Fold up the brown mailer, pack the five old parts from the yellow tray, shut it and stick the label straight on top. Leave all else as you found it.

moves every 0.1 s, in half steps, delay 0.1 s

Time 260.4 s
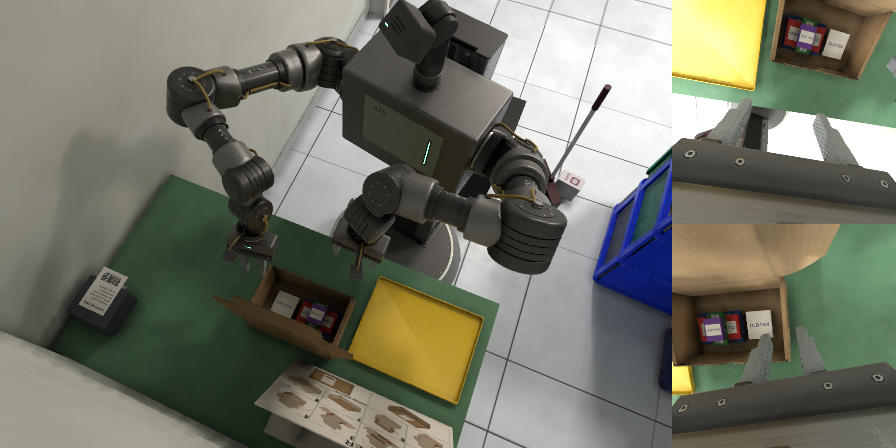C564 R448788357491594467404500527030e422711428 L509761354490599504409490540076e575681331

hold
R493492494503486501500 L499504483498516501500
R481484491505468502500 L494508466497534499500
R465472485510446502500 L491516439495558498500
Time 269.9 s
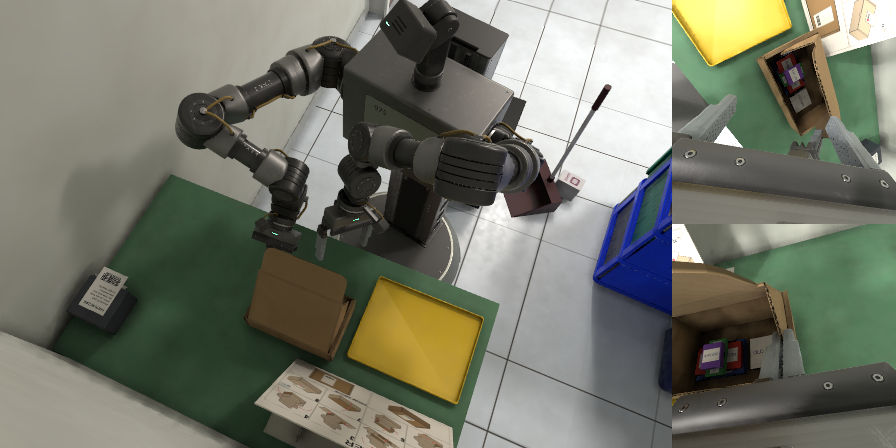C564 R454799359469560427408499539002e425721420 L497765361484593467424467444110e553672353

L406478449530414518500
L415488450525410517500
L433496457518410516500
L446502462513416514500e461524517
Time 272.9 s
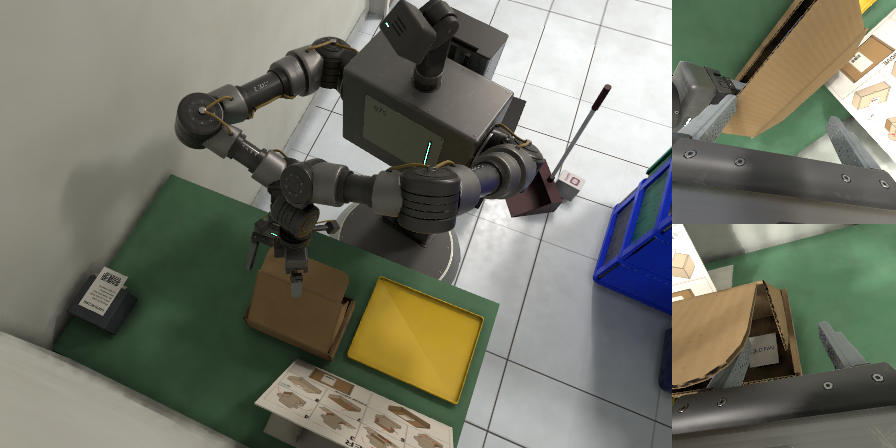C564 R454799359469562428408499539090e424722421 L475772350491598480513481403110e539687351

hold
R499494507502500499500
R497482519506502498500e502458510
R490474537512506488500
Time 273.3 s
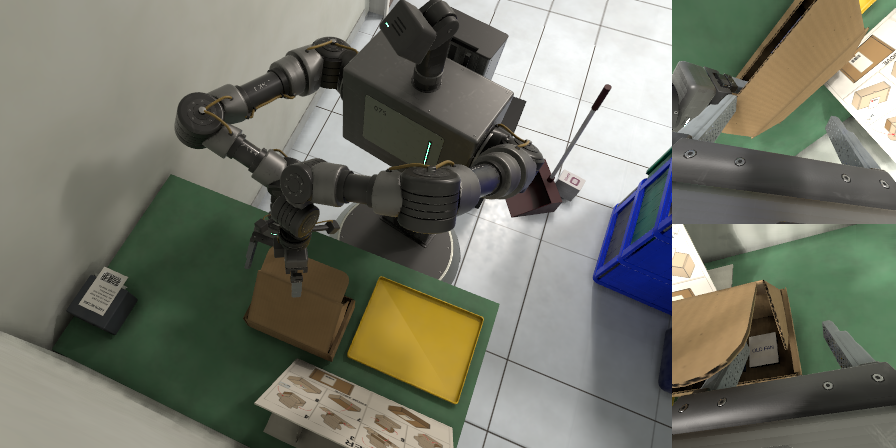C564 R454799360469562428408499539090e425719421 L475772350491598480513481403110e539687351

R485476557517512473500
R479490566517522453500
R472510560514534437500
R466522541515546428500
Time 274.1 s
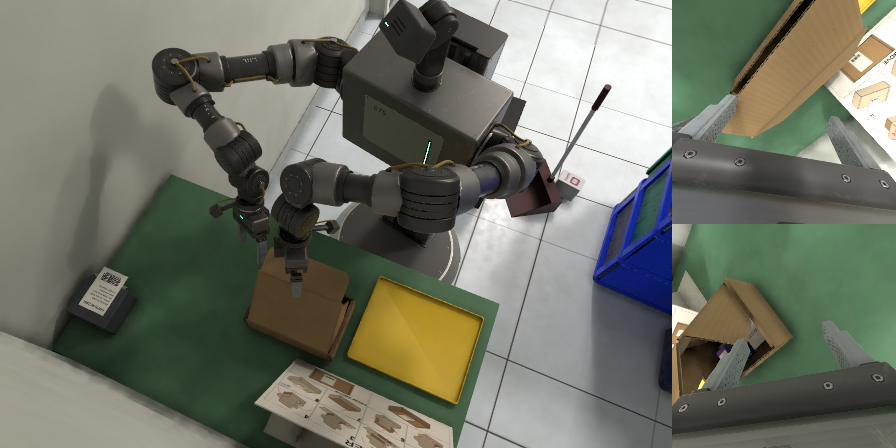C564 R443800373498589454455540580090e408721451 L475772350491598480512481403110e539687351

R486518447535566439500
R503518436539566444500
R519514424542566447500
R532510427539558455500
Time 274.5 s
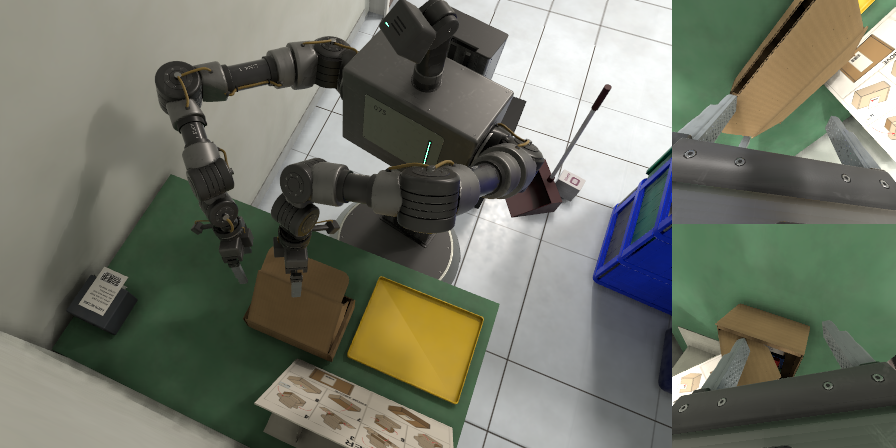C564 R442804362521594474512524596090e414725436 L475772350491598480512481403110e539687351

R532504443530544468500
R522502466519526483500
R510500487
R501500497502502499500
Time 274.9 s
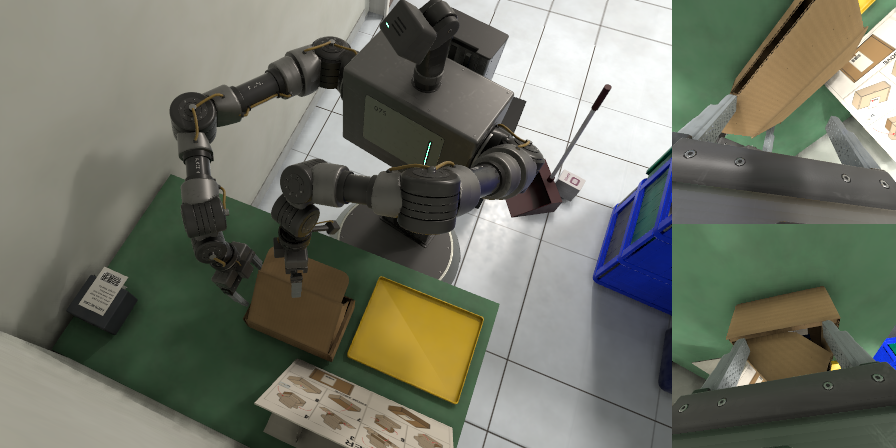C564 R447804352534593485540500591090e421727424 L475772350491598480512481403110e539687351

hold
hold
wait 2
R497514497
R496530495 L501500497496500502500
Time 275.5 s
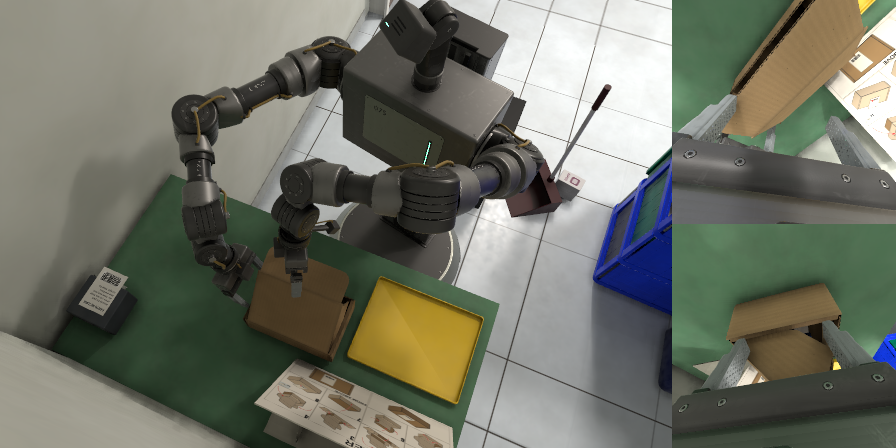C564 R447805352534593485541500591090e421728424 L475772350491598480512481403110e539687351

R497534497500498500500 L502498499489500505500
R499528498 L502494499478500510500e501480522
R500522500 L502492506463500516500
R501520502 L505492511449500522500
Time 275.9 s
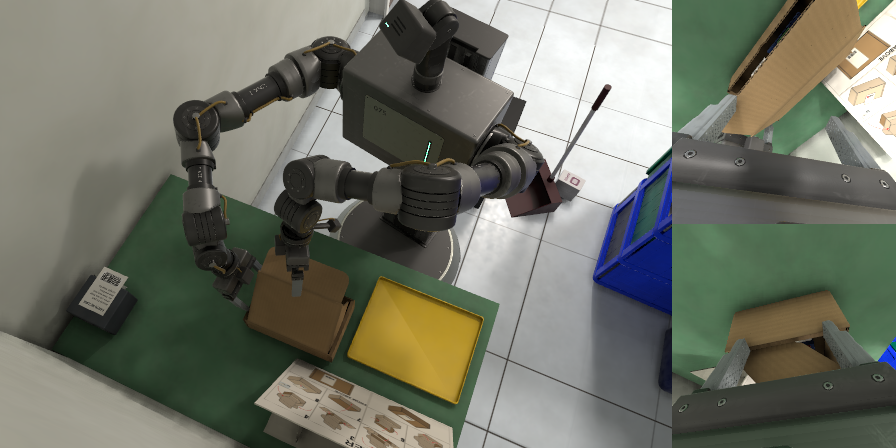C564 R447810352534593485540500592090e421731423 L475771350487595470514472405110e539684355

R501522502 L506500513445500524500
L505508511447500523500
L502526506463500516500e453530547
L500544500479500507500e455552511
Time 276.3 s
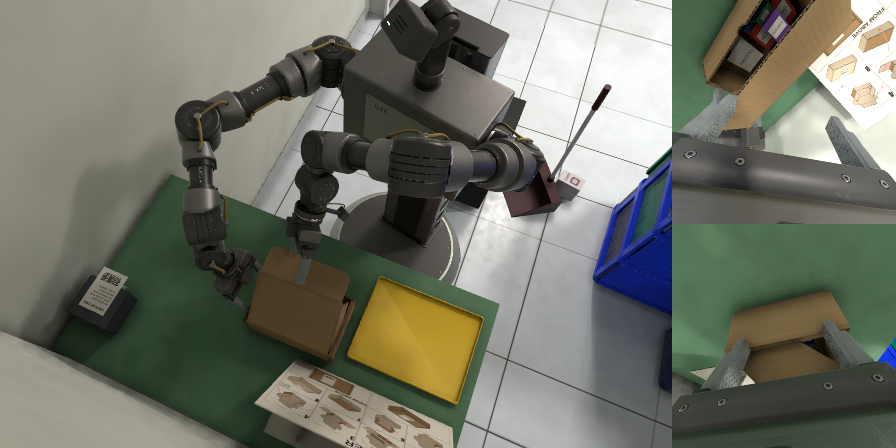C564 R447810352535592485540500592090e421731422 L477771354473575439520443421110e531683367

R500522500501500502500 L496556491e464556492
L494556485e473544494
L491552480505498496500e488528488
L489546474514500492500e502520471
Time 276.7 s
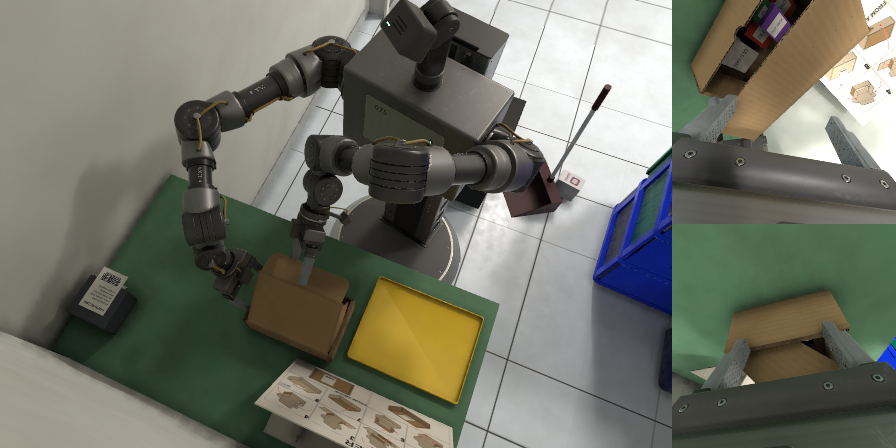C564 R446810352535592485540500592090e421732423 L476781353472571436521439423110e526692365

L487540471533500486500e522516436
L487538471548500479500
L488536472556500473500
L490536476556500473500
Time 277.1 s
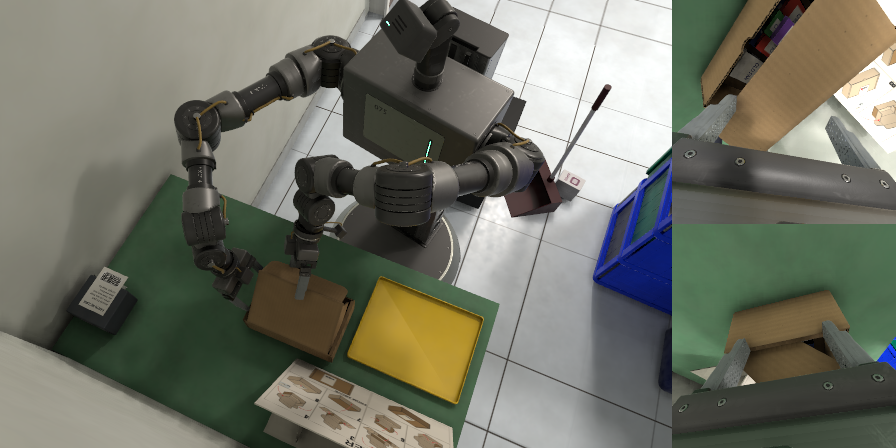C564 R447810352535592485540500592090e421731423 L474789349480588456516458410110e532697351

L492530482545500478500
L492522486531500486500
L494512492517498493500
hold
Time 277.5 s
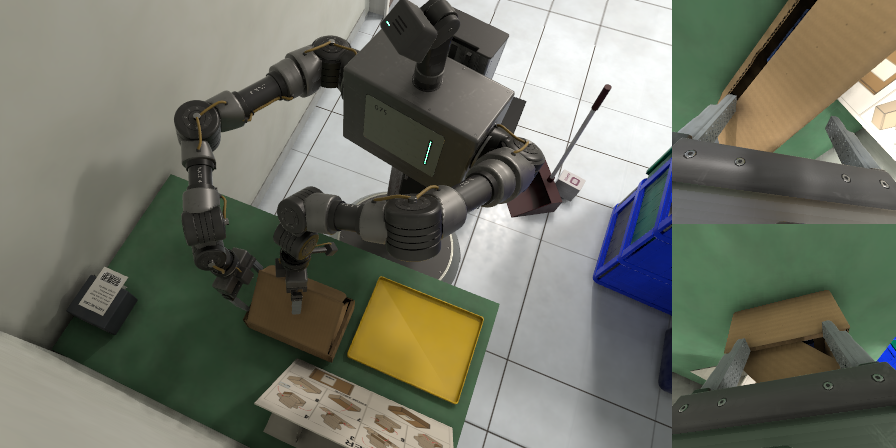C564 R446810352535592485540500592090e421731423 L473794346492598483511484402110e534703344

hold
L496510495507500497500
L495516493515500494500
L495526489524498490500
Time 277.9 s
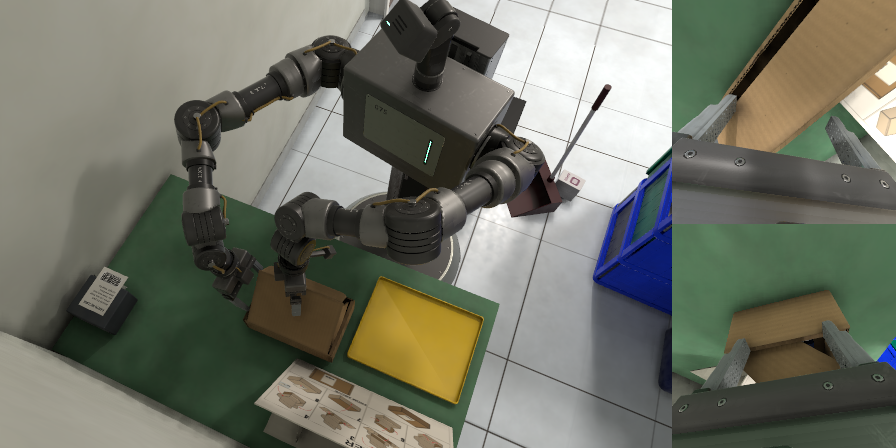C564 R447810352535592485540500592090e421731423 L473794346494599488511488401110e534705343

L495532489524498490500
L497538493505498496500
L501542502485500505500
L504540509476500510500e500504500
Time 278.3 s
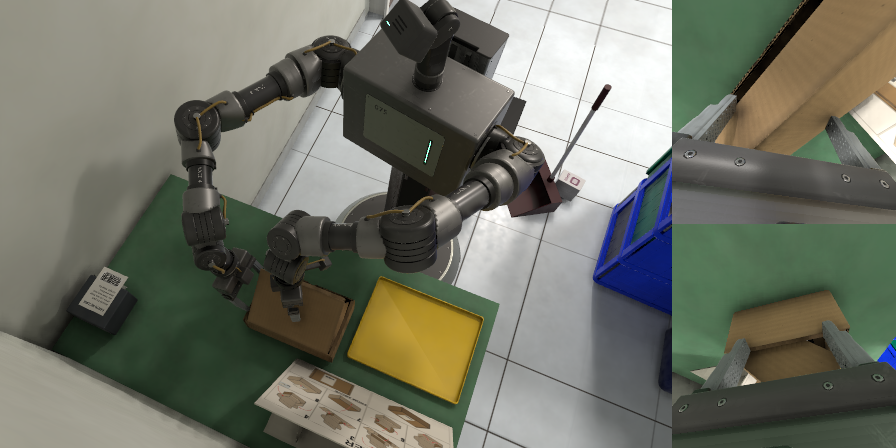C564 R447810352535592485540500592090e421731423 L473800345499600495512495401110e532710343

L504536514483500512500
L505532517499500503500
L508528523514498496500
L510526528515498495500
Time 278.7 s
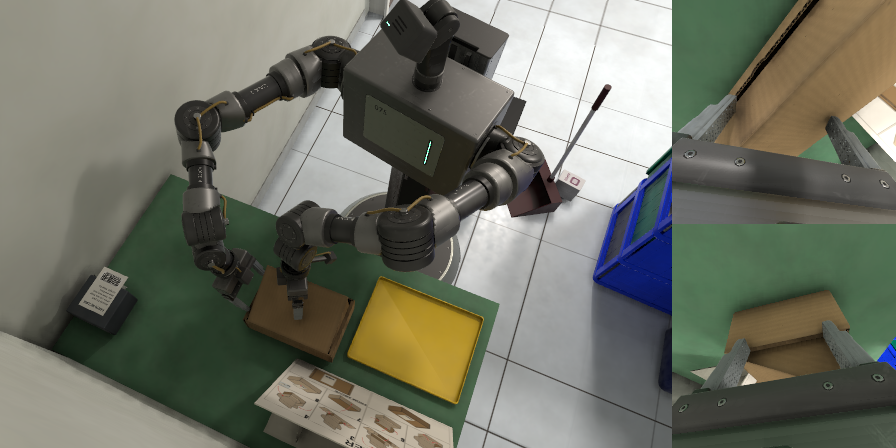C564 R446810352535592485540500592090e421732423 L474805347495599485511486402110e531711343

L511528530
L511528526503498501500
L509528520497498503500
L502518510
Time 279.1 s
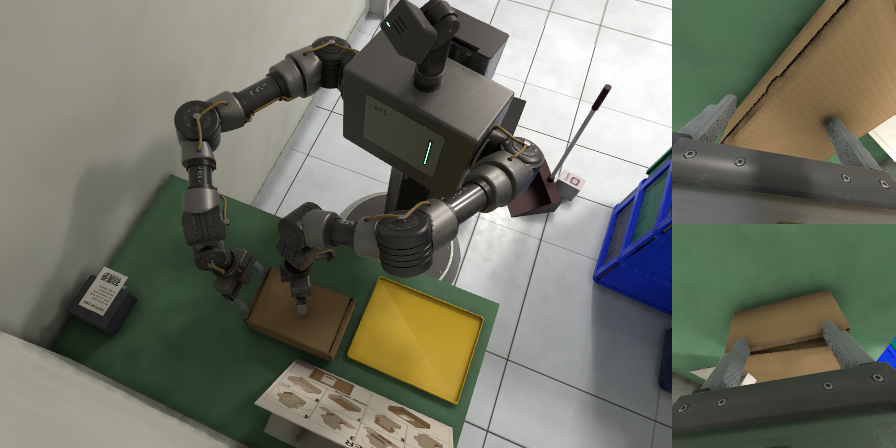C564 R447810352536592485540500592090e421732423 L476810352495599488512488401110e531714342

hold
hold
hold
R500502500502500504460 L499482498502500499460
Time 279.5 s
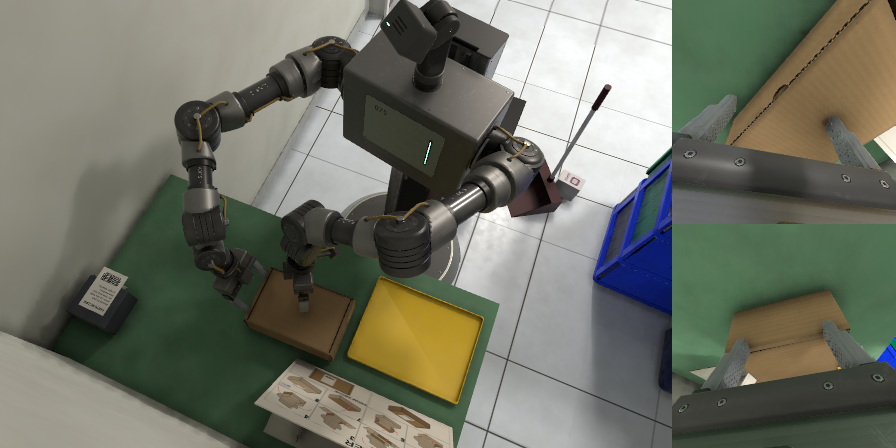C564 R447810352536592485540500592090e421732423 L476811353494599487512488402110e531714342

R498480501500498504460 L498460496502504499460
R487454501492488508460 L501442487502520499460
R472438506484474513460 L507442477502542499460e531448491
R445452509473450523500e489446531 L512458462504568498460e539456479
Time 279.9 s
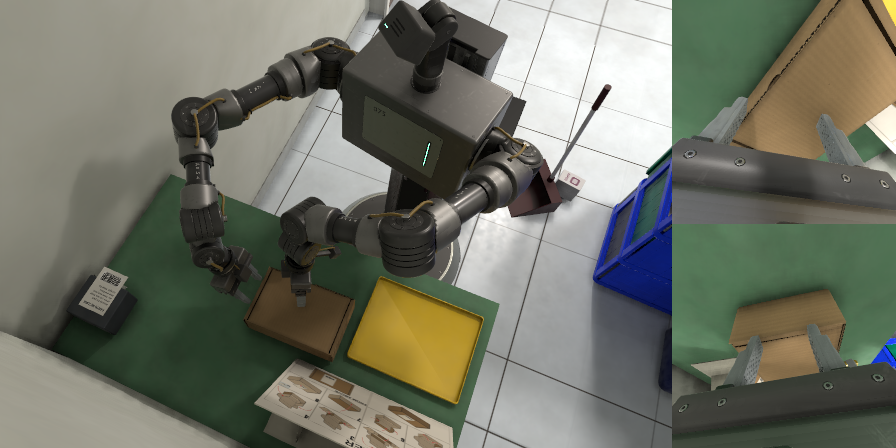C564 R444803352532593483532506595041e420726425 L477802351493599489498489401071e535707341

R424478511466428532500 L515482450504588498460e542472471
R411494510464418537500 L515500443504596498460e544484466
R411498510464416542500 L512502442503598501460
R410496513465416546500 L512498442502600504472
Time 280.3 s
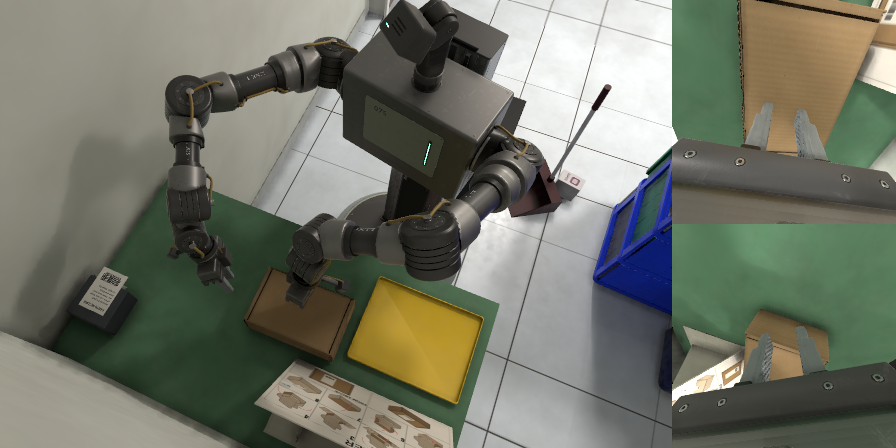C564 R427800354521594474474531592030e417718433 L480799340489599497439491422014e543702335

R411494515468418547500 L515498445501600508500
R410494513473418549500 L515498445498598512500e543504464
R409494511477418552500 L514498442497598512500e543518459
R409494511478420555500e484498539 L514500442496598515500e540522461
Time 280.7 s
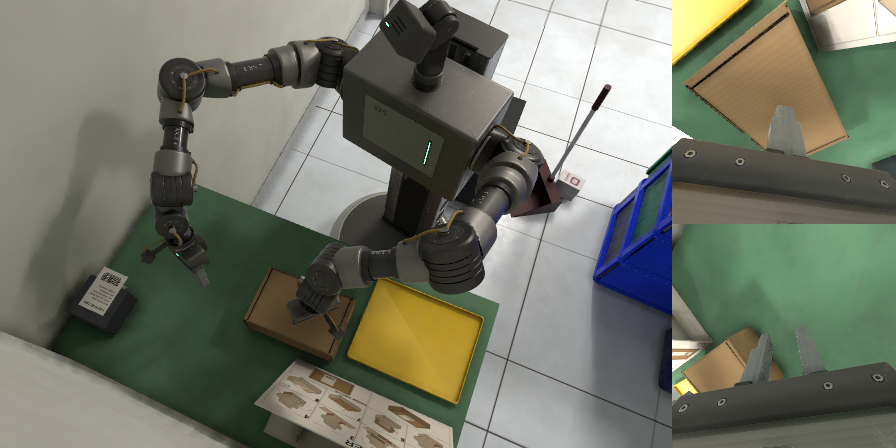C564 R409798356508593463420528553030e414714441 L483799329484598506403485479000e552703328

R412496512481422556500e478514544 L514500446496594515500e536520467
R410496513484424559500e477524543 L511498456495576513500e527516477
R410496513487424560500e482518538 L507500471496554511500e519516483
R410496513490426563500e484520538 L504502485498530505500e510514489
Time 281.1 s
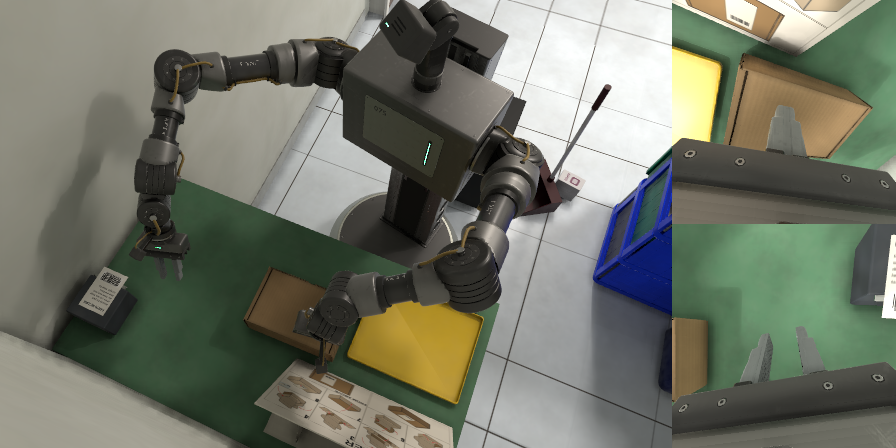C564 R390798358494588452400494501030e409717450 L485799320480597513408477532000e558707323

R412494512493428564500e485518535
R412494512496430567500e486522532
R410494513499432568500e488524532
R412496512502436571500e489526524
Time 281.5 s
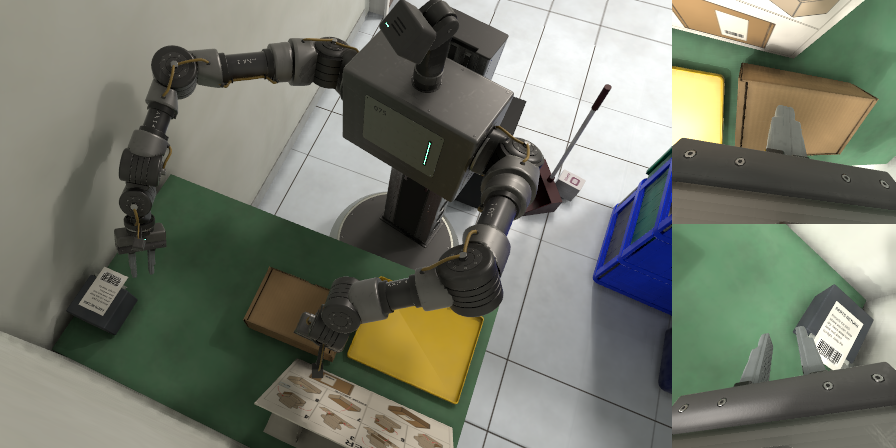C564 R372796360482580443424451456030e406722456 L485799319480597514410476536000e558708322

R413494511504440570500
R432496510505454557500
R451496508504468540500
R476498504501484522500
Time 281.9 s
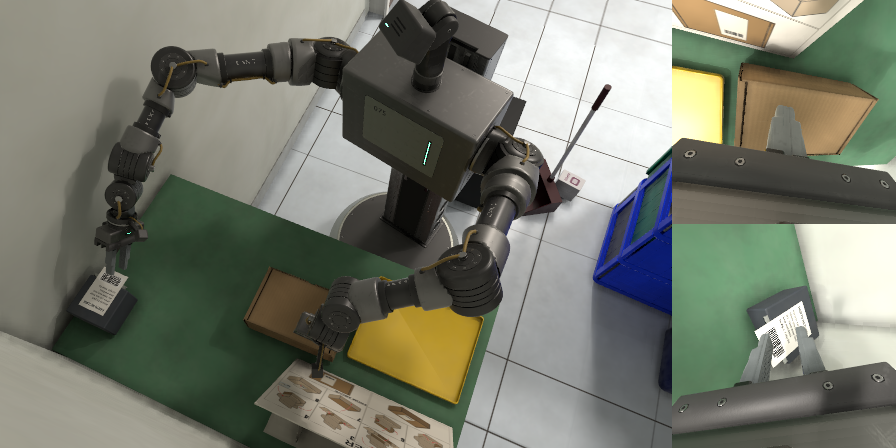C564 R358796362472572437467431436030e405724459 L485799319480597514410476536000e558708322

R492498501500494509500
hold
R502500499
hold
hold
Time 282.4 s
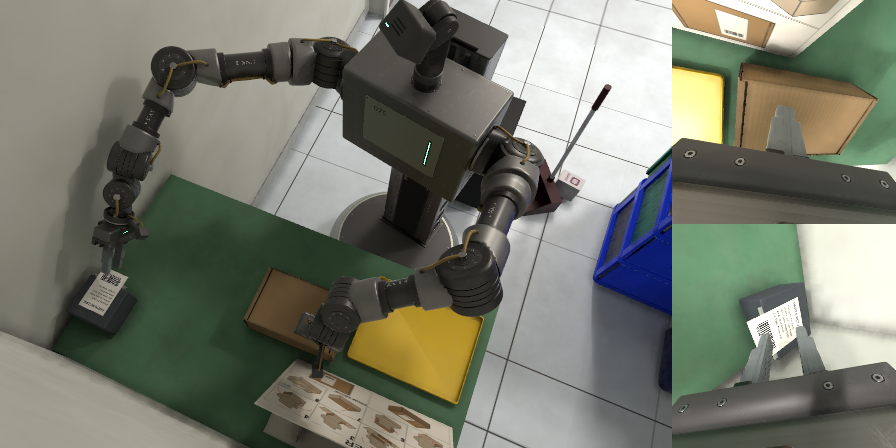C564 R357796362471571436471429435030e405724459 L485799319480597514410476536000e558708322

R504520505
R506542508
R506560508
R503560503
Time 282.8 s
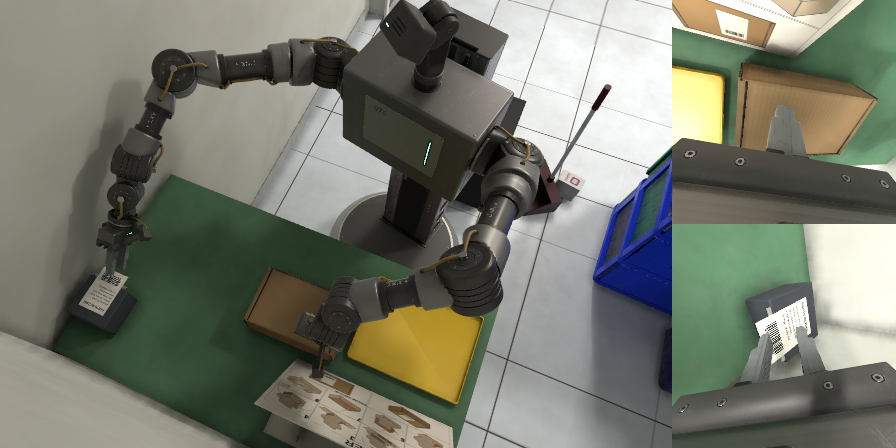C564 R357803363471571436471429435030e405728459 L485799319480597514410476536000e558708322

R497552493
R493534483
R493508479
R495486483
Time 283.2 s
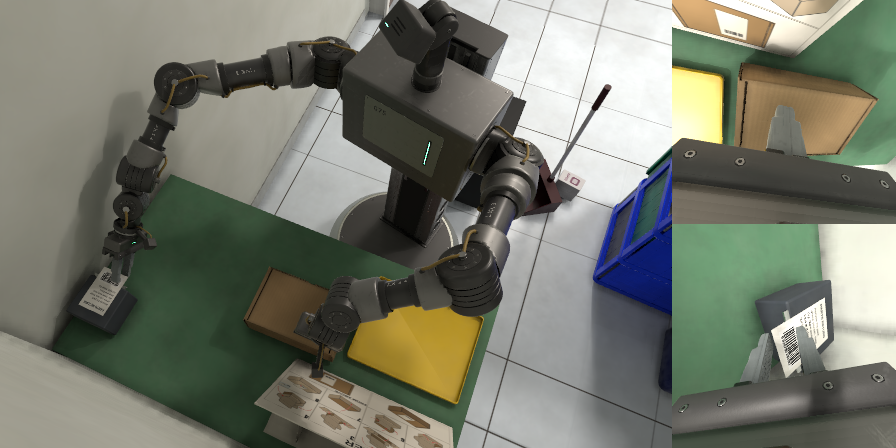C564 R356810361471571436471429435030e405734455 L485799319480597514410476536000e558708322

R494474485
R494474485
R496486491
hold
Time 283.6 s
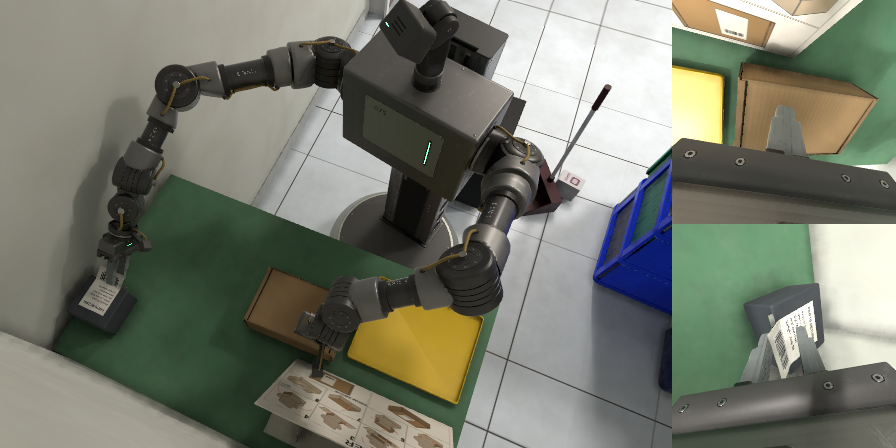C564 R355806358471571436471429435030e406732453 L485799319480597514410476536000e558708322

hold
R501500502
hold
hold
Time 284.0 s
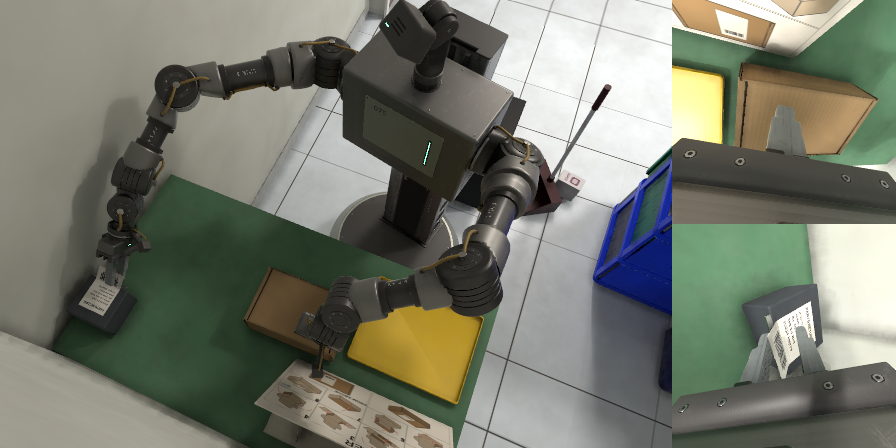C564 R355806358471571436471429435030e406732453 L485799319480597514410476536000e558708322

R500500500500500500470
hold
hold
hold
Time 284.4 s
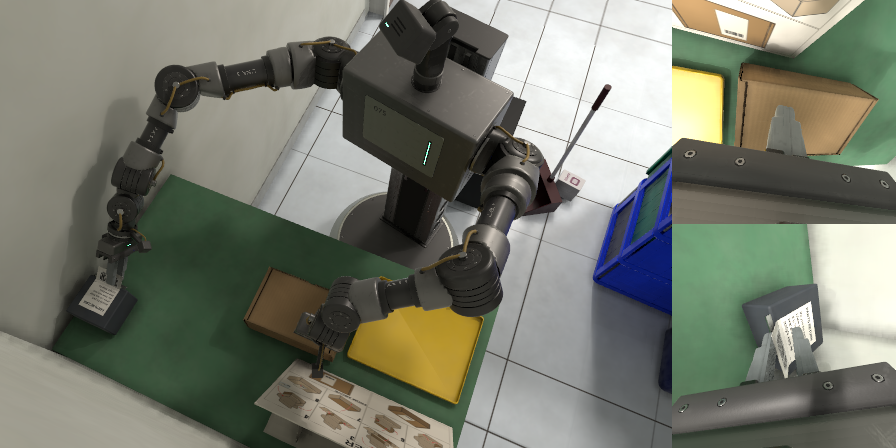C564 R355806358471571436471429435007e406732453 L485799319480597514410476536000e558708322

hold
hold
hold
hold
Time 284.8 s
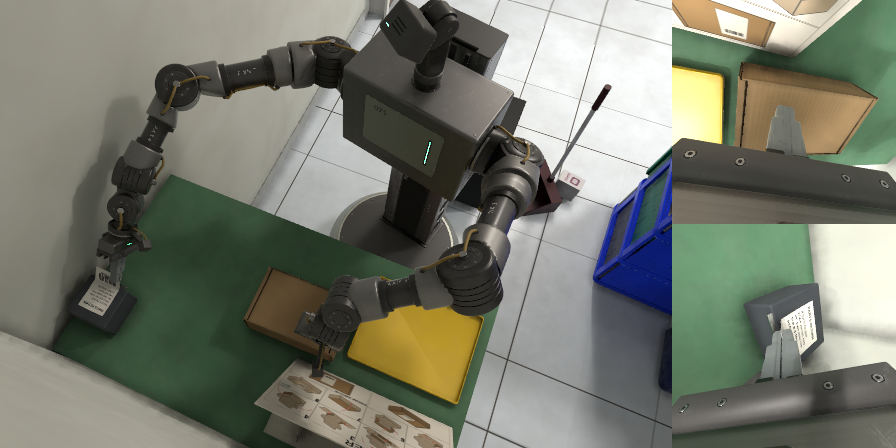C564 R355806358471571436471429435000e406732453 L485799319480597514410476536000e558708322

R500498500
hold
R501494502
R501482502
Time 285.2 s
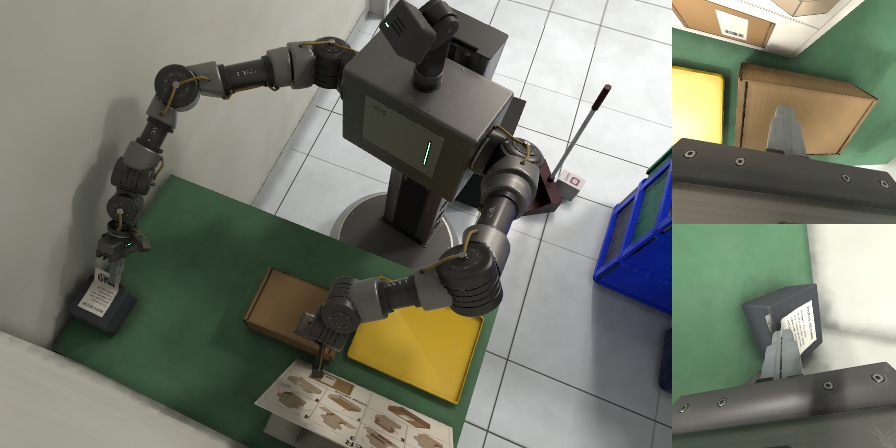C564 R355805358471571435471429435000e406732453 L485799319480597514410476536000e558708322

R501464502
R503444501
R503432503
R502424506
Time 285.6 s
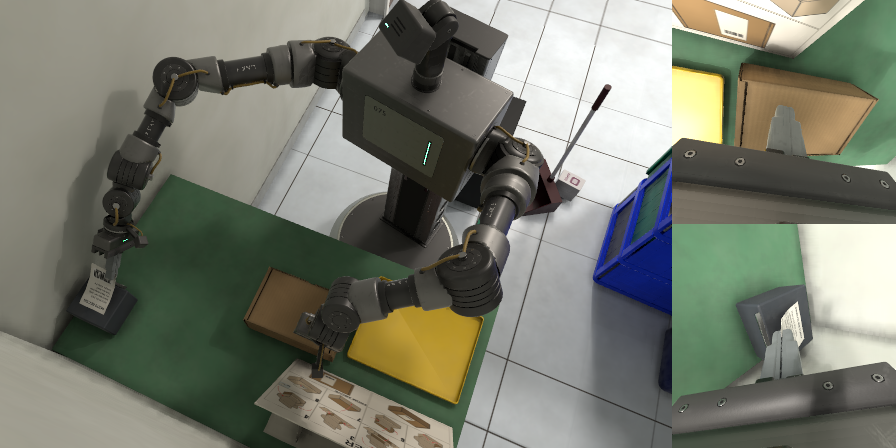C564 R356795359471571435471429436000e406725455 L485799319480597514410476536000e558708322

R502426506
R501438502
R503454501
R503476501
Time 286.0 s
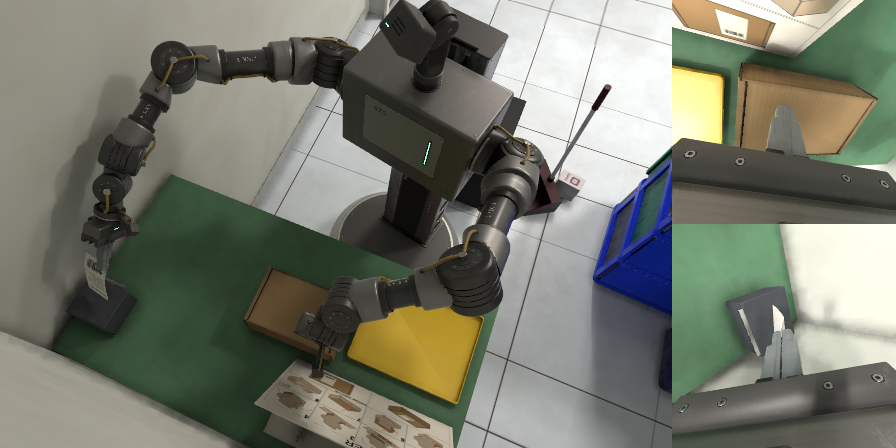C564 R356783359471571435471429436000e407718458 L485799319480597514410476536000e558708322

hold
R500500500
hold
hold
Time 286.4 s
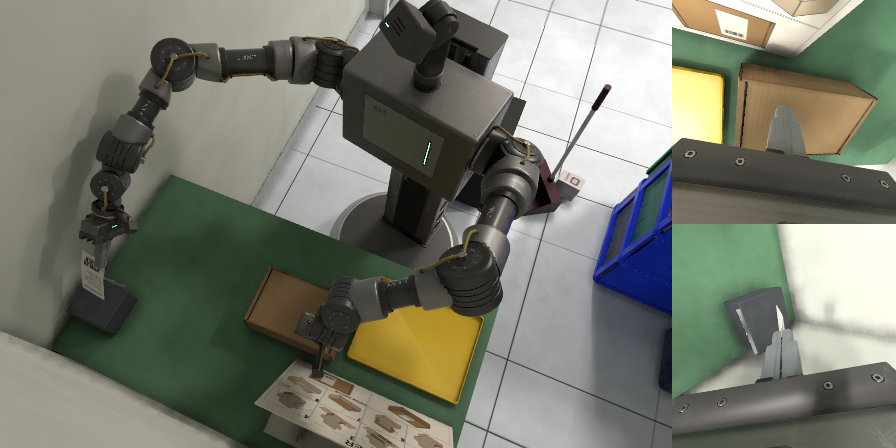C564 R356782359471571436471429435000e407718458 L485799319480597514410476536000e558708322

R522498495
R546498491502500499500
R581498485
R604500479502498499500
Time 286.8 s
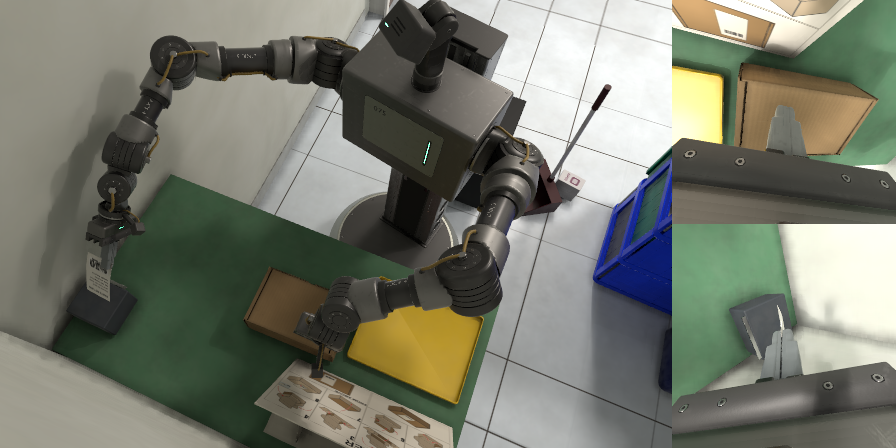C564 R365782358471571436471430435000e407715459 L485799319480597514410476536000e558708322

R617500478502498499500
R619498477504498498500
R618500475e509486476
R618500475
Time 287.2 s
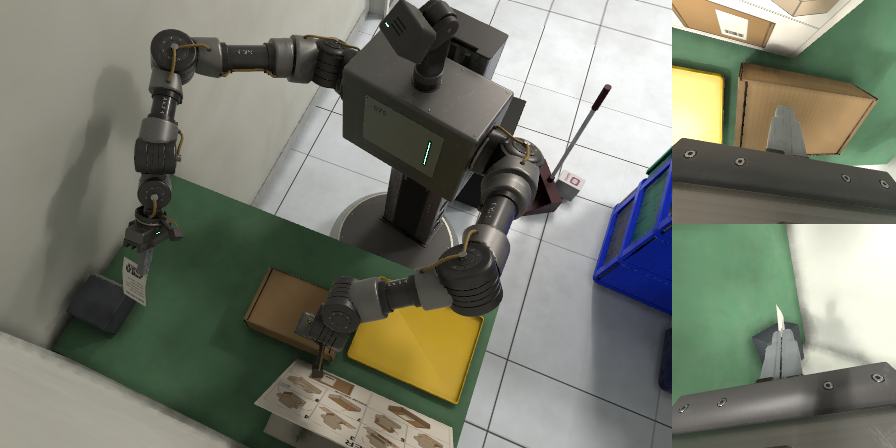C564 R388782354472572437471431434000e409712457 L485799319480597514410476536000e558708322

R620500476504500498500
R620498476
R620500474
R618500475501498497500
